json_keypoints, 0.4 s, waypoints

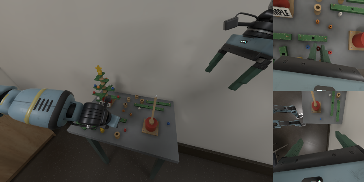R 492 -297 1139, 0 26 -97, 100 0 0, 110. L 506 112 855, 46 -20 -87, -40 -92 1, 14. Base. Head 0 38. Camera 210 -1 1297, 79 0 -62, 0 -100 0
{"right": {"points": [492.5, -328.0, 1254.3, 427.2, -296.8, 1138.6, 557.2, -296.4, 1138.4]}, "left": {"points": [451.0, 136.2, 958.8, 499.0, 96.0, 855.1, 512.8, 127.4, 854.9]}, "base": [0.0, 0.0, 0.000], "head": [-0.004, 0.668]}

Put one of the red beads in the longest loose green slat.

{"right": {"points": [492.4, -327.3, 1254.6, 427.1, -296.1, 1138.9, 557.1, -295.7, 1138.7]}, "left": {"points": [425.1, 206.0, 1019.0, 470.1, 164.3, 915.4, 481.2, 181.5, 915.3]}}
